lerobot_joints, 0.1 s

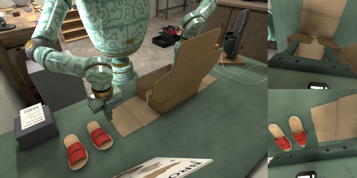R joints 44 43 -44 89 92 -114 65, 484 -317 54, -1 0 -100, -4 100 0, 0. L joints 78 27 -90 94 106 -101 10, 460 101 102, -4 0 -100, 100 2 -4, 85. Torso joints 347. Base. Camera 872 -437 502, -66 41 -63, 55 83 -5
{"right_j1.pos": 43.8, "right_j2.pos": 42.7, "right_j3.pos": -44.2, "right_j4.pos": 88.7, "right_j5.pos": 91.7, "right_j6.pos": -113.9, "right_j7.pos": 65.4, "right_grip.pos": 0, "left_j1.pos": 78.0, "left_j2.pos": 26.7, "left_j3.pos": -90.1, "left_j4.pos": 93.9, "left_j5.pos": 105.9, "left_j6.pos": -100.6, "left_j7.pos": 10.2, "left_grip.pos": 77, "t1.pos": 346.7, "forward.pos": 0.0, "left.pos": 0.0, "turn_left.pos": 0.0}

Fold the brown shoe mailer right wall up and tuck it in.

{"right_j1.pos": 41.1, "right_j2.pos": 40.8, "right_j3.pos": -43.8, "right_j4.pos": 83.7, "right_j5.pos": 85.5, "right_j6.pos": -107.6, "right_j7.pos": 58.9, "right_grip.pos": 0, "left_j1.pos": 77.0, "left_j2.pos": 26.4, "left_j3.pos": -90.2, "left_j4.pos": 92.6, "left_j5.pos": 105.7, "left_j6.pos": -100.1, "left_j7.pos": 8.8, "left_grip.pos": 78, "t1.pos": 346.2, "forward.pos": 0.0, "left.pos": 0.0, "turn_left.pos": 0.0}
